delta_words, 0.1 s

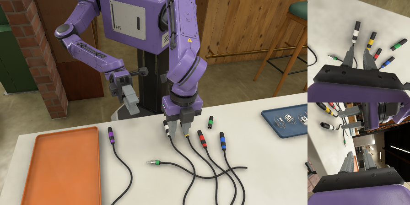R -54 440 467, 40 0 -92, 0 -100 0, 32. L 79 479 405, 1 100 -1, 96 -1 27, 30. Camera 524, 1 67 74, 100 -1 0

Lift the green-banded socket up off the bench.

R right 0 L right 32 up 7 away 15 cw 10
